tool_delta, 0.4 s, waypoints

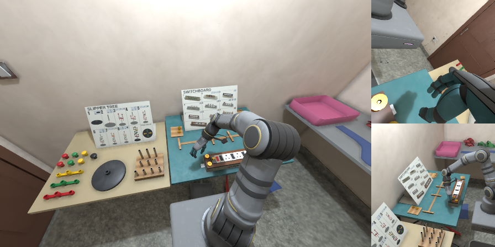R 69 590 372, 0 100 -1, -88 0 -48, 29, tips 13 19 104, 20 60 105, 6 60 106. Base. Head -10 44. Camera 695, 0 69 72, 100 0 0

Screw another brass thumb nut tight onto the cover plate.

R500502500500500500500t499500500i500500500m500500500 B477582499
